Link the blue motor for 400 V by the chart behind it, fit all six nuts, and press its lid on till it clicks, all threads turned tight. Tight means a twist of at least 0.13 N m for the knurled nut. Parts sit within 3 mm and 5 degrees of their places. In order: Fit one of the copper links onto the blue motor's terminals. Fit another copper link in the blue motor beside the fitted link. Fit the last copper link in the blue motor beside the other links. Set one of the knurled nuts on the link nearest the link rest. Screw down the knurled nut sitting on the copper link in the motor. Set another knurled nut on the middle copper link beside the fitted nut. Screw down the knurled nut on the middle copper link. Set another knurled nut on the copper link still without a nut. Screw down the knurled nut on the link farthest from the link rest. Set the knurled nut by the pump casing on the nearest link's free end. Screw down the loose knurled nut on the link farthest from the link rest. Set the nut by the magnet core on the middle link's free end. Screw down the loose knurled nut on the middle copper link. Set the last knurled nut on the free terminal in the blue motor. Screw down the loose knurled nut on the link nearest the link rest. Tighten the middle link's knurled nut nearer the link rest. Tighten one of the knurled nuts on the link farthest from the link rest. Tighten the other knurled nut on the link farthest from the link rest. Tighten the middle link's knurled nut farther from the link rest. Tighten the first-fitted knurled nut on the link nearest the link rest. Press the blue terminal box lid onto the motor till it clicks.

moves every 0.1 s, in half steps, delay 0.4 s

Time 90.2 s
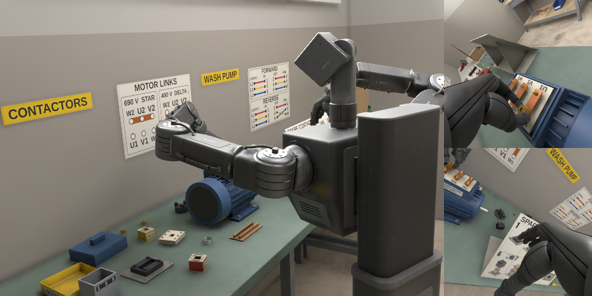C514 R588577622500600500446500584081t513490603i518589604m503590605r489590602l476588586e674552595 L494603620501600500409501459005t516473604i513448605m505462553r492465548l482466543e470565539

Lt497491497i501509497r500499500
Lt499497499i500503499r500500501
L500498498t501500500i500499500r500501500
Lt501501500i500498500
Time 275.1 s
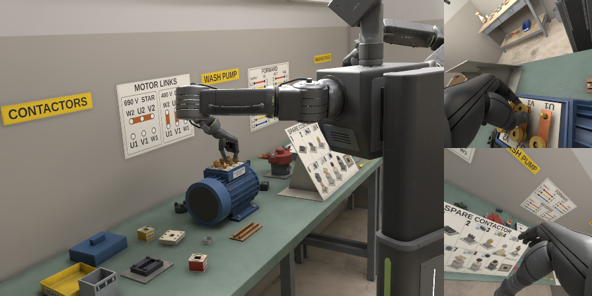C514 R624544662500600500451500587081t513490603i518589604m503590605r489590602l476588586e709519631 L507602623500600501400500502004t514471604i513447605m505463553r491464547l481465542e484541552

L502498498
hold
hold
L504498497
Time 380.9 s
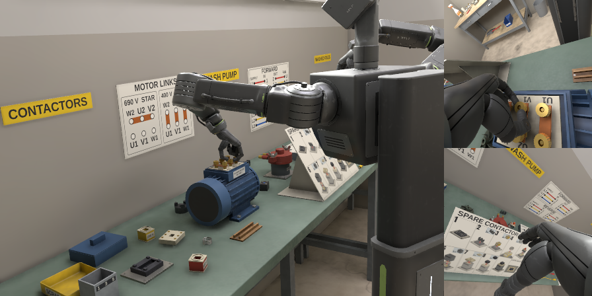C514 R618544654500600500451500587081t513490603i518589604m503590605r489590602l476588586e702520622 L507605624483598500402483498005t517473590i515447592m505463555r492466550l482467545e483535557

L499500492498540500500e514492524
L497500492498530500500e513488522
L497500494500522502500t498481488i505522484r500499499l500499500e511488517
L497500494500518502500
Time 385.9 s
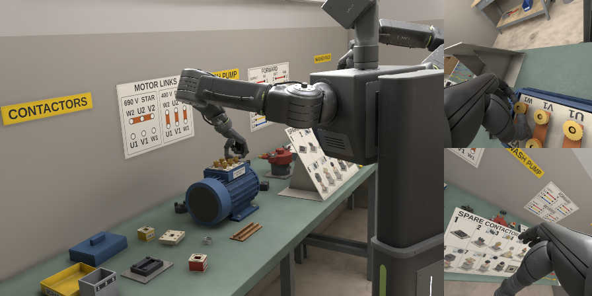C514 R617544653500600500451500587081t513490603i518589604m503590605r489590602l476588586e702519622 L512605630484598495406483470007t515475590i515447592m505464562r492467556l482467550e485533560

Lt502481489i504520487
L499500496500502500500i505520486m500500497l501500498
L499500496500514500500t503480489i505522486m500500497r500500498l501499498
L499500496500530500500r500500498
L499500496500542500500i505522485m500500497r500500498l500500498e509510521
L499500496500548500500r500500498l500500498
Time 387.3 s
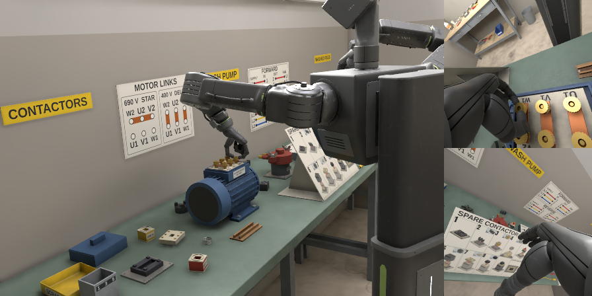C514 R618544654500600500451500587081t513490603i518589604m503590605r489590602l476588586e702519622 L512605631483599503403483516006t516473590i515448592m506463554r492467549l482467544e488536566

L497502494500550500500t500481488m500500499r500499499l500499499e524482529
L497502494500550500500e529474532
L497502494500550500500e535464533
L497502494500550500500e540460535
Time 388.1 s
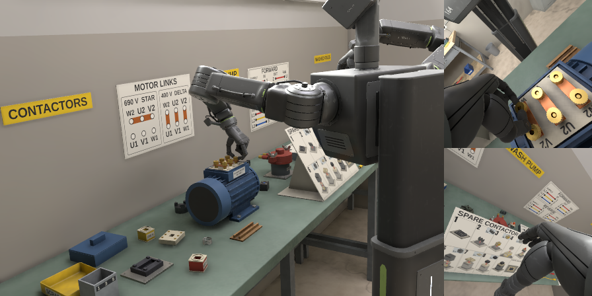C514 R618544654500600500451500587081t513490603i518589604m503590605r489590602l476588586e702519622 L513605631487599511426483565006t518473590i515448592m506463552r492465547l482465542e496530575

hold
Lt497481489i505522483r500499500
hold
hold
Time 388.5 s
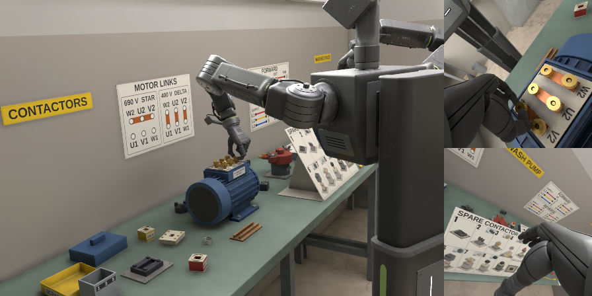C514 R618544654500600500451500587081t513490603i518589604m503590605r489590602l476588586e702519622 L513605631490599513440483578005t518473590i515448593m506463552r492465547l482465542e500526579

L497500496500500500500
hold
hold
hold
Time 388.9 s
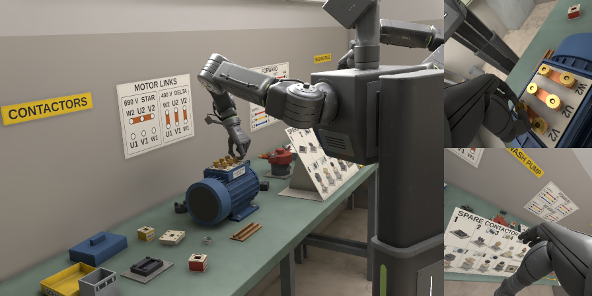C514 R618544653500600500451500587081t513490603i518589604m503590605r489590602l476588586e702519622 L513605631490599514442483579005t518473590i515448593m506463552r492464547l482465542e500526579

L499500496
hold
hold
hold
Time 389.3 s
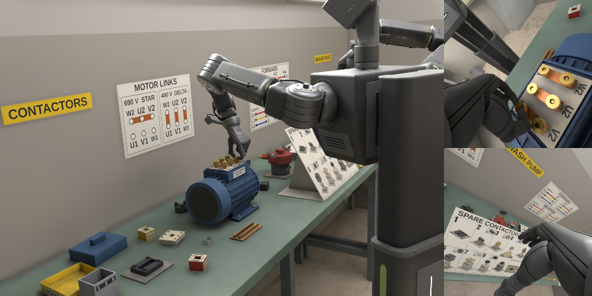C514 R618544654500600500450500587081t513490603i518589604m503590605r489590602l476588586e702519622 L513605631490599513441483579005t517473590i515448593m506463552r492464547l482465542e500526579

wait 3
Lt497481488i505522482
Lt499485492i504519487
L497500496t499494497i502508496
L495502497502502500500t500501500i500499500
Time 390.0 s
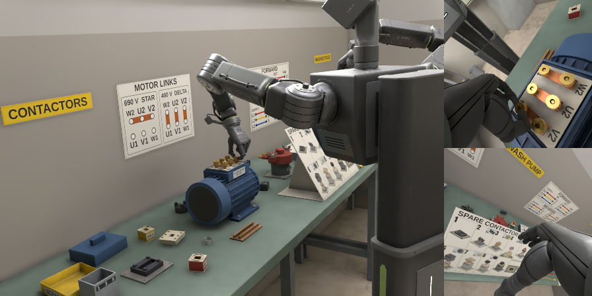C514 R618544654500600500450500587081t513490603i518589604m503590605r489590602l476588586e702519622 L513605630490599513441483579005t517473590i515448593m506463552r492464547l482465542e500525579

Le505498503
Lt500502500i499498500
Lt500503501i499497500
Lt500506502i499495500m500500501r500500501l500500501
L500498498500502500500t499504500i500496499m500501505l500501503
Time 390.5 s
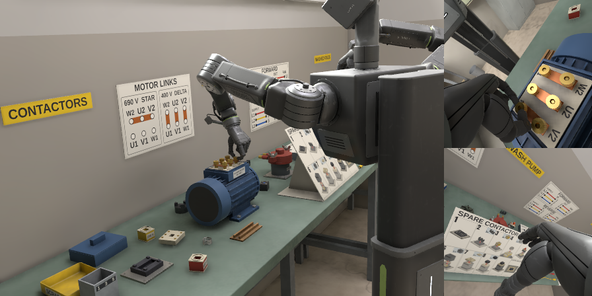C514 R618544653500600500451500587081t513490603i518589604m503590605r489590602l476588586e702519622 L512605630490598514442483580007t517474590i515447593m506463552r492464547l482465542e500525579

Lt498502500i500498499m500501507r500502505l501503503
Li500500499m500501507r500501503l500501503
Lt498500500i500501500m500500505l501502503
Lr500500502
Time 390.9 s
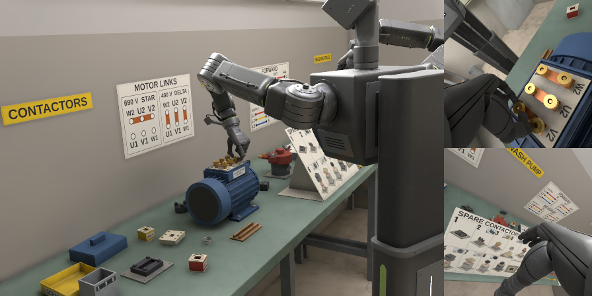C514 R617544654500600500451500587081t513490603i518589604m503590605r489590602l476588586e702520622 L512605630490598514442483580014t517479591i514442592m506463554r492464548l482465543e501525579

Ll501501502
Lm500500501
Lr500500502l500500501
L499500496l500500501
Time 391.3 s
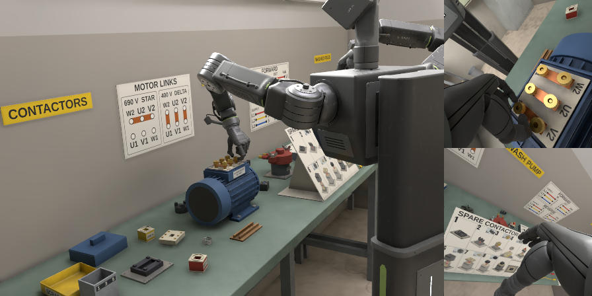C514 R617544653500600500451500587081t513490603i518589604m503590605r489590602l476588586e702520622 L512605631490598514443483580013t514479591i514443592m506464561r492466552l482468547e501525579

Lr500500502
Ll500500501
hold
Ll500499501
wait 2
L499488496
L499480496e508482501
L499474496e513476504
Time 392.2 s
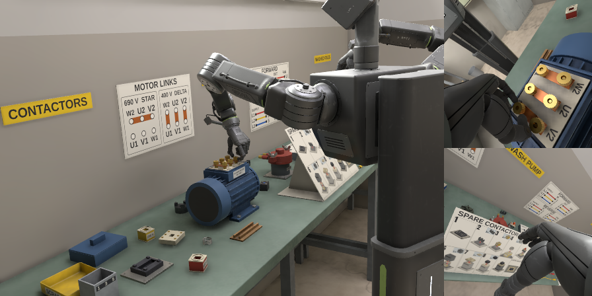C514 R617544653500600500451500587081t513490603i518589604m503590605r489590602l476588586e702520622 L512605630490598514443483580013t514479591i514443592m506464562r492466555l482467550e501525579

L500476498500496500500e512478502
L502482498500482500500e495496495
L500490498500466500500e480512485
L500496498500448500500e464528475
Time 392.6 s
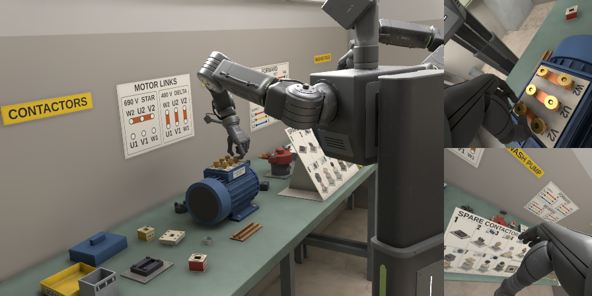C514 R617544653500600500451500587081t513490603i518589604m503590605r489590602l476588586e702519622 L512602630490598514443483580013t514479591i514443592m506464562r492466555l482467550e502522579

L498500498500434500500e456534464
L498500498500422500500e456532462
L498498498500414500500e455528454
L500498498500412500500
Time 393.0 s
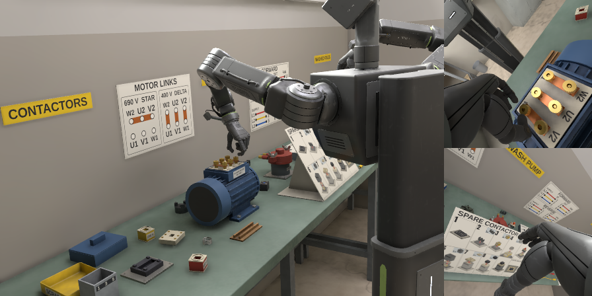C514 R618544654500600500451500587081t513490603i518589604m503590605r489590602l476588586e702519622 L512601630488598512431483570013t514479591i514443592m506464562r492466555l482467550e500523577

L500498498502412500500e458524448
L500500498502414498500e460528447
L500498498502418498500
L498498498502428498500e471520458
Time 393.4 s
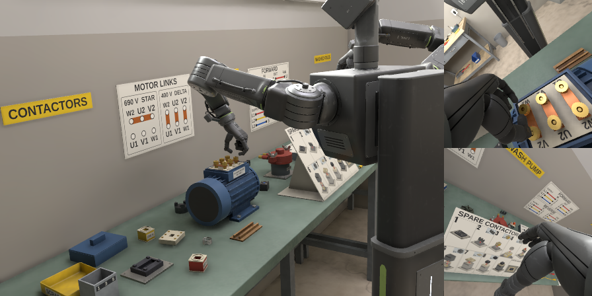C514 R617544653500600500450500587081t513490603i518589604m503590605r489590602l476588586e702519622 L512601630483598505407482532013t514479591i514443592m506464562r492466555l482467550e492527570

L498498498500440500500
L500504498500460500500
L500510498
L502516498
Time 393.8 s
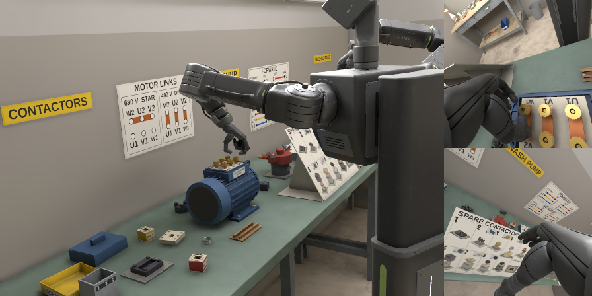C514 R617544653500600500450500587081t513490603i518589604m503590605r489590602l476588586e702519622 L511601630483598497403482483013t514479591i514443592m506464562r492466555l482467550e486530562

L500518498
L500518498
L500514498
hold
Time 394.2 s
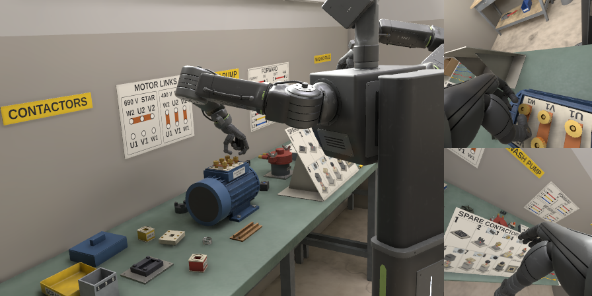C514 R617544653500600500451500587081t513490603i518589604m503590605r489590602l476588586e702519622 L511602630483598494406482470013t514479591i514443592m506464562r492466555l482467550e485531559

hold
hold
hold
Lt500495500i500505500
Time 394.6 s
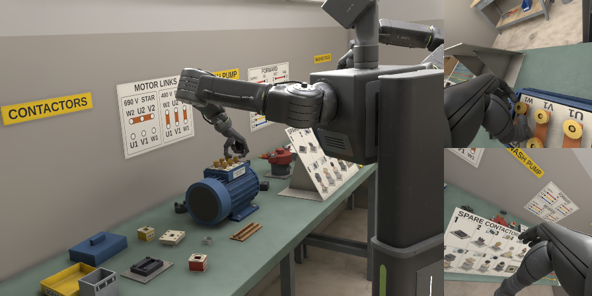C514 R617544653500600500451500587081t513490603i518589604m503590605r489590602l476588586e702519622 L511605630483598495406482470013t514479591i514443592m506464562r492466555l482467550e485533560

hold
Li501505500
Li500501500
hold
Lt500499498i501505497
Lt502490494i503514492m500500498r500500498l500500498
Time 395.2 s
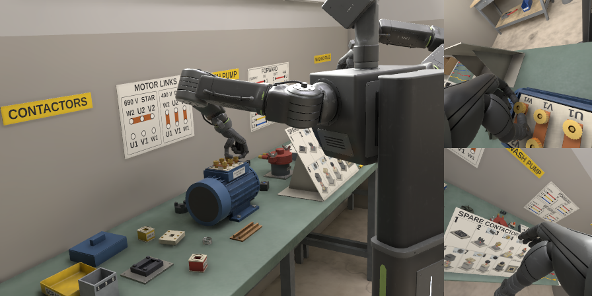C514 R617544653500600500451500587081t513490603i518589604m503590605r489590602l476588586e702519622 L512605630483598495406482470007t514474591i515447592m506464562r492466555l482467550e485533560

Lt502483490i504520487m500500497
L499498496500508500500t502482490i504521486r500500498l501500498
L501498494500522500500t502481489i504522485m500500497r500500498l501499498
L501500496500536500500m500500497r500500498
L501500496500546500500r500500498l500500498
L501500496500550500500m500500497r500500498l500500498
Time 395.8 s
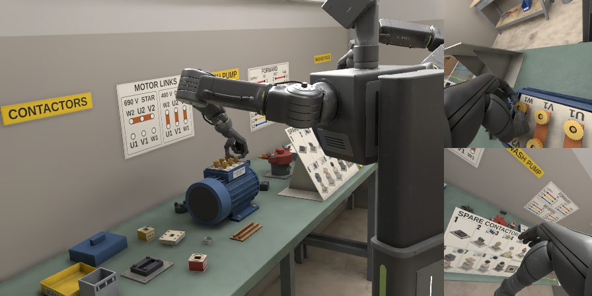C514 R618544654500600500451500587081t513490603i518589604m503590605r489590602l476588586e702519622 L512605631483598495406482471005t515473589i516447592m506464560r492466553l482467548e485533560

L501500494500550500500
L499500494500550500500m500500497r500500498l500500498
L499500494500550500500e514510526
L499502492500546500500i505522483m500499498r500500498l500499498
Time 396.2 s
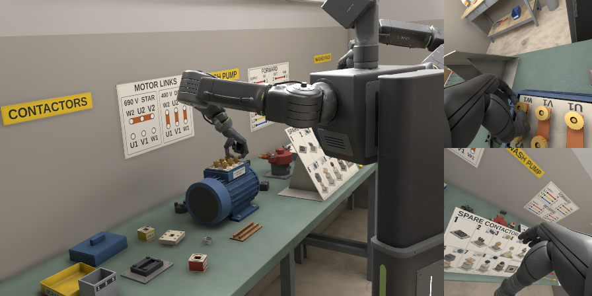C514 R617544654500600500451500587081t513490603i518589604m503590605r489590602l476588586e702519622 L512605631483598498402482492005t517473590i515448593m506464556r492466551l482466546e486535563

L499502492500536500500
L499502492500526500500
L499502492500520500500t497481488r500499499
L497502492500520500500e510496513
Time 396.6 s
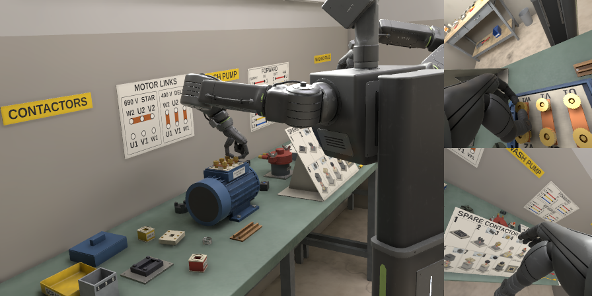C514 R618544654500600500451500587081t513490603i518589604m503590605r489590602l476588586e702519622 L512605631483598503403483519005t519473590i515447593m506463553r492466549l482466544e488537566

L497502492500518500500e510494513
L499498496500500500500e503502504
Lr499499499
hold
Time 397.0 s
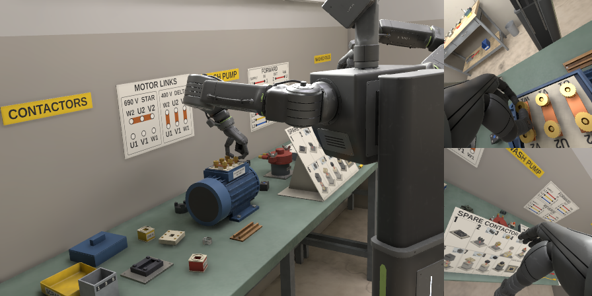C514 R618544654500600500451500587081t513490603i518589604m503590605r489590602l476588586e702519622 L512605631484599506406483531006t520473590i515447593m506463553r492465547l482465543e489537568

Lt495481488
hold
Lt499483491i505521485
Lt497492496i502511494
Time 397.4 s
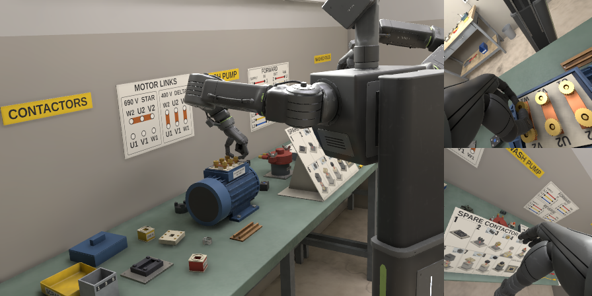C514 R617544654500600500450500587081t513490603i518589604m503590605r489590602l476588586e702519622 L512605631484599506406483531005t519473590i515447593m506463553r492464547l482465543e489537568

Lt500501500i500499500
Le505490505
Lt500502500i500498500
L499492496t500503500i499497500
L500484498t500505500i499496500e504484501
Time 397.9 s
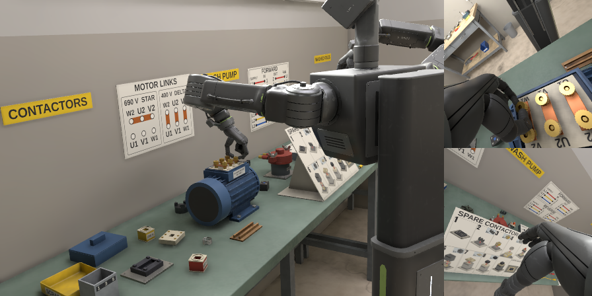C514 R618544654500600500450500587081t513490603i518589604m503590605r489590602l476588586e702519622 L512605631484599506406483530006t519473590i515447593m506463553r491464547l482465543e489537568

L500478498t498504500i500496499m500501504r500501503l500500502
L500478498500498500500t497502501i500498499m500500505l500501503
L498482498500486500500t496501500m500500506r500501506l501502505
L498490498500470500500t497500500m500500505r500501503
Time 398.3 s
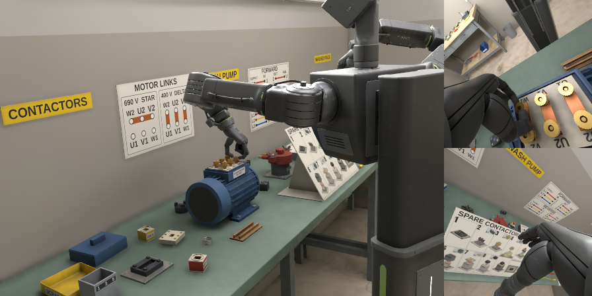C514 R617544653500600500450500587081t513490603i518589604m503590605r489590602l476588586e702519623 L512604631484599506406483531009t519475590i514445593m506463553r491464547l482465543e489535568

L496496501500452500500m500500504l500500503
L496498501500440500500i500501499m500500503r500500502l500500501
L494498501500428500500l500500502
L492498501500422500500
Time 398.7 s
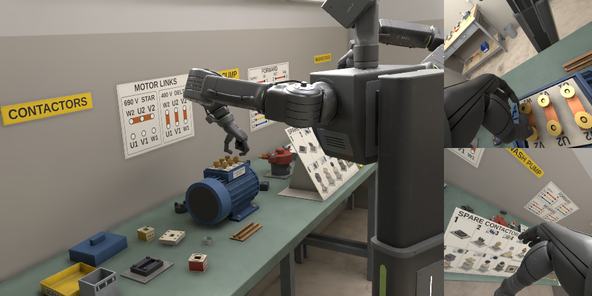C514 R617544653500600500451500587081t513490603i518589604m503590605r489590602l476588586e702519623 L512601631483598505405483524013t515478590i514442592m506463559r491466552l482467548e489533567

L492498501502414500500r500500502e484482462
L492498501502408500500e486476460
L492498501502402500500e488474461
L492498499500398498500e486486460
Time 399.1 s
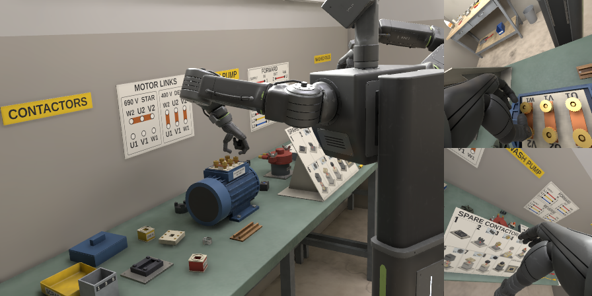C514 R617544653500600500451500587081t513490603i518589604m503590605r489590602l476588586e702519623 L511601631482598499402482493013t515478590i514443591m506463562r491466554l482467549e486532562

L492500499500396498500e486494462
L492498501502392498500e487500466
L492498501502390500500e490502473
L492498503502386500500e493502483
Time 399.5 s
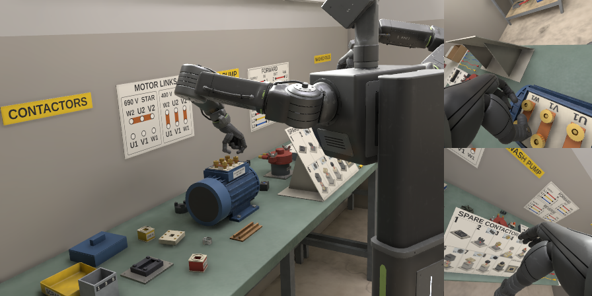C514 R617544653500600500451500587081t513490603i518589604m503590605r489590602l476588586e702519623 L510601632486598489423482439013t515478590i514443591m506463562r491466555l482467550e484528556

L492498503502384500500e502492500
L492498503502384500500e508484513
L492496503502386500500e514480524
L492498501502386500500e517482534
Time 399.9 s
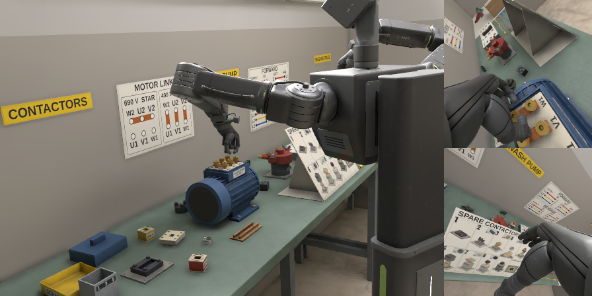C514 R617544653500600500451500587081t513490603i518589604m503590605r489590602l476588586e702519623 L508601632495598483472482406013t515478590i514443591m506463562r491466555l482467550e482528551

L492498501502388502500e520486541
L492498501502390502500e525486549
L492498501502392502500
L492498501500396500500e533488556
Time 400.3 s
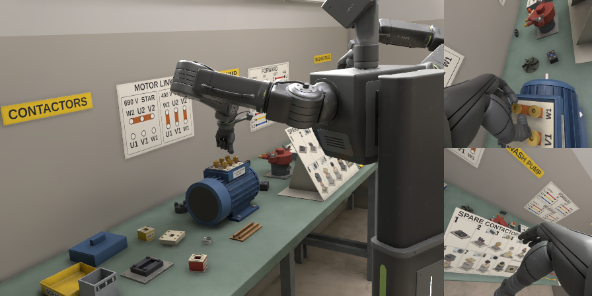C514 R617544653500600500451500587081t513490603i518589604m503590605r489590602l476588586e702519623 L507601632506598483534482408013t515478590i514443591m506463562r491466555l482467550e484526553

L494498501500402500500e535488556
L496498501500408500500e540478555
L496498501500414502500e542478552
L496498501500420502500e546472550
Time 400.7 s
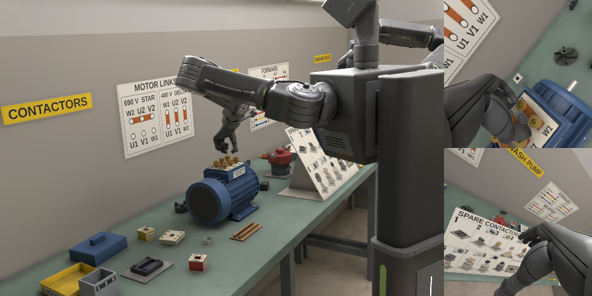C514 R617544653500600500451500587081t513490603i518589604m503590605r489590602l476588586e702519623 L506601633514599489577483439013t515478590i514443591m506463562r491466555l482467550e488524561

L496498499500428500500e543476544
L496498499500436500500e544474540
L498502498500454500500
L498508498
